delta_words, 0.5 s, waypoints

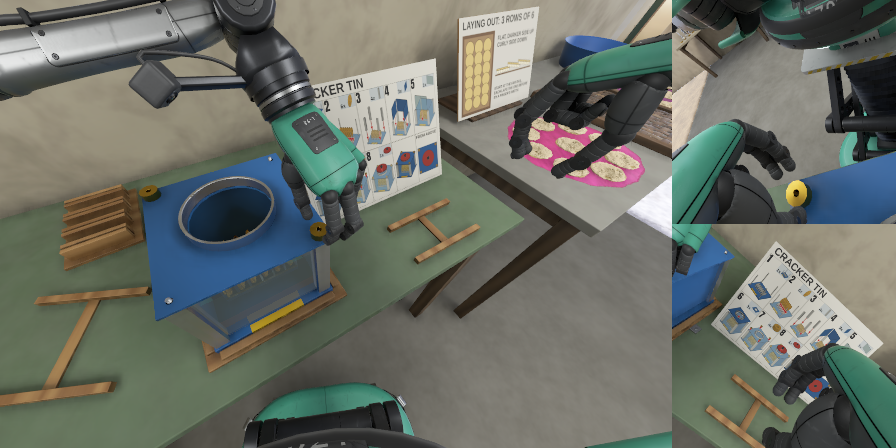R 253 171 243, -1 100 0, -59 -1 81, 31, tips 15 24 124, 23 70 125, 7 70 125, -10 40 66, -22 39 59. L -16 250 200, 0 100 -1, -72 1 70, 34, tips 15 -21 124, 24 -71 125, 6 -71 125, -10 -40 63, -22 -40 58. Base. Head -7 42. Camera 474, 2 78 62, 100 -2 0

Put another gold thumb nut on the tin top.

R up 2 tipaway 0t500500500r500500500l500500499 L up 25 tipaway 0 close 1t500499500i500500500m500500500r500500502l501501502 B500500500 E500499
